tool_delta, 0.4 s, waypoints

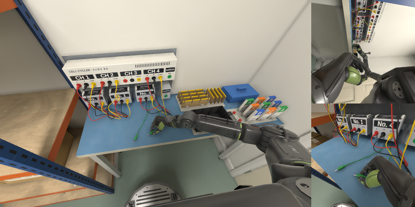R -14 597 320, -54 77 -34, -46 7 89, 0, tips 15 36 124, 16 57 126, 7 43 70, -10 40 63, -21 40 56. L -218 564 -60, 75 -66 5, -7 -15 -99, 10, tips 15 -34 125, 21 -59 126, 4 -59 126, -13 -60 122, -28 -62 109. Base. Head -9 49. Camera 611, 0 75 66, 100 0 0

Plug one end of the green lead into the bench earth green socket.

R500496495499500501500t501509497i502490497m500500496r500500496l500500497 L500500500500500500499t500500500m500500500r500500500l500500500 B500500500
